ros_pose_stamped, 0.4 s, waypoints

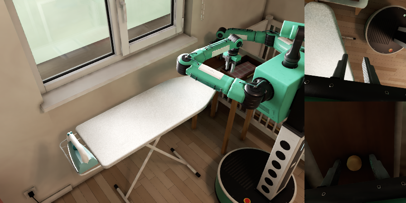R 759 -270 34, 0 -1 -100, 100 1 0, 60. L 422 5 221, 0 0 -100, -100 0 0, 32. Base. Camera -525 1293 1356, 60 -42 -68, -59 -81 -3
right_pose: {position: {x: 0.7593, y: -0.2702, z: 0.0342}, orientation: {x: 0.705, y: 0.709, z: -0.001, w: 0.004}}
right_gripper: {position: 0.0604}
left_pose: {position: {x: 0.4215, y: 0.0045, z: 0.2209}, orientation: {x: 0.708, y: -0.706, z: -0.001, w: 0.002}}
left_gripper: {position: 0.0323}
base: {forward: 0.0000, left: 0.0000, turn_left: 0.000}

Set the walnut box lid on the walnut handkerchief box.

right_pose: {position: {x: 0.7589, y: -0.2703, z: 0.0341}, orientation: {x: 0.705, y: 0.709, z: 0.000, w: 0.001}}
right_gripper: {position: 0.0190}
left_pose: {position: {x: 0.4216, y: 0.0046, z: 0.2208}, orientation: {x: 0.708, y: -0.706, z: 0.000, w: -0.002}}
